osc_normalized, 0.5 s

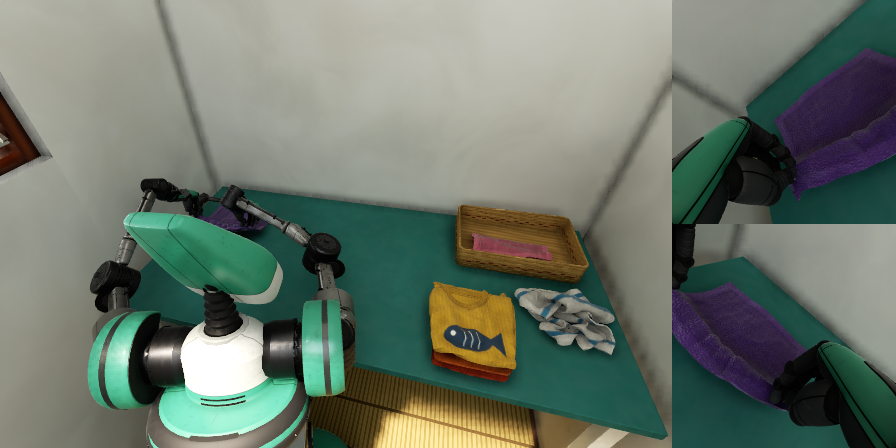R 680 85 890, 2 10 -99, 99 -13 1, 0, tips 15 59 115, 23 44 120, 2 61 126, -12 51 121, -28 54 109. L 762 283 890, 2 0 -100, -94 35 -2, 0, tips 19 -47 121, 22 -61 127, 4 -50 123, -13 -49 122, -27 -51 109. Base. Camera -300 -233 1651, 78 -1 -62, -5 -100 -4

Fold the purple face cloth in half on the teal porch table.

[0.010, -0.247, 0.409, 0.010, 0.031, 0.091, 1.00, -0.002, -0.011, 0.021, 0.005, 0.006, 0.011, 0.001, -0.008, 0.000, 0.000, -0.006, 0.000, 0.006, -0.006, 0.000, -0.052, -0.222, 0.411, 0.012, 0.045, 0.091, 1.00, -0.001, -0.007, -0.004, 0.000, 0.000, 0.000, 0.000, 0.000, 0.000, 0.000, 0.000, 0.000, -0.001, 0.006, 0.000, 0.000, 0.000, 0.000]
